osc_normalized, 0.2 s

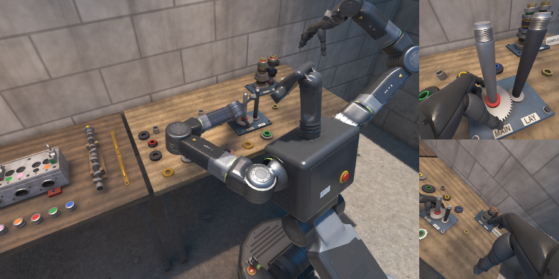R 369 -345 381, 0 0 -100, 100 0 0, 96, tips 15 -12 123, 21 106 124, 4 106 125, -13 107 122, -28 104 102. L 512 -99 35, -8 -49 -87, -99 17 0, 59, tips 15 4 125, 15 -95 126, 6 -44 63, -10 -43 56, -22 -42 51. Base. Camera -253 606 842, 62 -40 -67, -58 -81 -5

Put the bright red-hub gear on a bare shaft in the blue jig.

[0.000, 0.000, 0.000, 0.000, 0.000, 0.000, -1.00, 0.000, 0.000, 0.000, 0.000, 0.000, 0.000, 0.000, 0.000, 0.000, 0.000, 0.000, 0.000, 0.000, 0.000, 0.000, -0.002, -0.001, 0.000, 0.000, 0.000, 0.000, -0.35, -0.001, 0.140, -0.023, 0.000, -0.139, -0.018, 0.000, -0.002, 0.025, 0.001, 0.010, 0.039, 0.001, 0.010, 0.027, 0.000, 0.000, 0.000]
